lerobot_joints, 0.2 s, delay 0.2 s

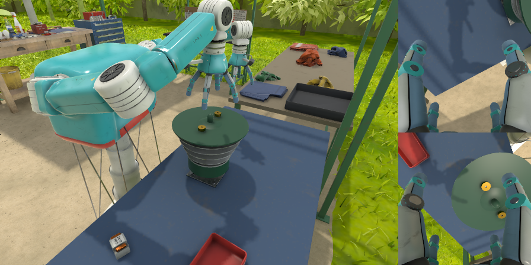R joints 99 36 -52 78 99 -115 -23, 473 -104 412, 0 0 -100, 0 100 0, 126, tips 0 -73 123, 72 0 123, 0 72 123, -72 0 123. L joints 83 63 -56 93 -82 106 -40, 484 286 328, 0 0 -100, 0 -100 0, 126, tips 0 73 123, 73 0 123, 0 -73 123, -73 0 123. Torso joints 441. Base. Camera 630 -704 679, -26 80 -54, 95 31 1
{"right_j1.pos": 99.4, "right_j2.pos": 35.9, "right_j3.pos": -52.5, "right_j4.pos": 78.0, "right_j5.pos": 98.6, "right_j6.pos": -115.1, "right_j7.pos": -23.0, "right_grip.pos": 100, "right_thumb_x.pos": 0.0, "right_thumb_y.pos": -72.6, "right_thumb_z.pos": 123.2, "right_index_x.pos": 72.4, "right_index_y.pos": 0.0, "right_index_z.pos": 123.3, "right_middle_x.pos": 0.0, "right_middle_y.pos": 72.4, "right_middle_z.pos": 123.3, "right_ring_x.pos": -72.4, "right_ring_y.pos": 0.0, "right_ring_z.pos": 123.3, "left_j1.pos": 83.4, "left_j2.pos": 62.9, "left_j3.pos": -55.7, "left_j4.pos": 93.2, "left_j5.pos": -82.0, "left_j6.pos": 106.0, "left_j7.pos": -40.1, "left_grip.pos": 100, "left_thumb_x.pos": 0.0, "left_thumb_y.pos": 72.7, "left_thumb_z.pos": 123.1, "left_index_x.pos": 72.8, "left_index_y.pos": 0.0, "left_index_z.pos": 123.1, "left_middle_x.pos": 0.0, "left_middle_y.pos": -72.8, "left_middle_z.pos": 123.1, "left_ring_x.pos": -72.8, "left_ring_y.pos": 0.0, "left_ring_z.pos": 123.1, "t1.pos": 440.9, "forward.pos": 0.0, "left.pos": 0.0, "turn_left.pos": 0.0}

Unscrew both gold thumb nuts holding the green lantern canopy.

{"right_j1.pos": 102.3, "right_j2.pos": 37.6, "right_j3.pos": -58.2, "right_j4.pos": 81.3, "right_j5.pos": 103.4, "right_j6.pos": -110.4, "right_j7.pos": -11.0, "right_grip.pos": 83, "right_thumb_x.pos": 0.0, "right_thumb_y.pos": -58.5, "right_thumb_z.pos": 122.6, "right_index_x.pos": 58.2, "right_index_y.pos": 0.0, "right_index_z.pos": 122.8, "right_middle_x.pos": 0.0, "right_middle_y.pos": 58.2, "right_middle_z.pos": 122.8, "right_ring_x.pos": -58.2, "right_ring_y.pos": 0.0, "right_ring_z.pos": 122.8, "left_j1.pos": 87.1, "left_j2.pos": 62.2, "left_j3.pos": -60.1, "left_j4.pos": 94.0, "left_j5.pos": -79.6, "left_j6.pos": 103.8, "left_j7.pos": -38.1, "left_grip.pos": 82, "left_thumb_x.pos": 0.0, "left_thumb_y.pos": 58.1, "left_thumb_z.pos": 123.5, "left_index_x.pos": 57.0, "left_index_y.pos": 0.0, "left_index_z.pos": 123.6, "left_middle_x.pos": 0.0, "left_middle_y.pos": -57.0, "left_middle_z.pos": 123.6, "left_ring_x.pos": -57.0, "left_ring_y.pos": 0.0, "left_ring_z.pos": 123.6, "t1.pos": 439.9, "forward.pos": -0.3, "left.pos": 0.0, "turn_left.pos": 0.0}
